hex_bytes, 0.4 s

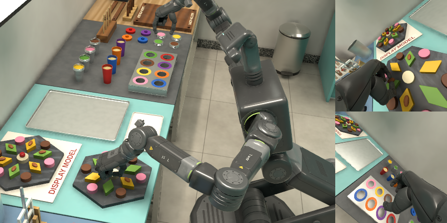R 48 872 1746, 1 100 0, -100 1 -1, 32, tips 15 14 124, 15 79 126, 6 44 74, -10 40 66, -21 39 59. L -111 1084 1076, 1 100 0, 100 -1 -4, 2, tips 17 -33 106, 18 -58 108, 6 -43 69, -10 -41 61, -21 -40 56. Base. Camera 1139, 4 60 80, 100 -7 0

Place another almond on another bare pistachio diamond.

8048017FF800800800AAA8008008008008008008008008008008008008008008007447D38FE801809851FFF800800800800800800800800800800800800800800800800800800
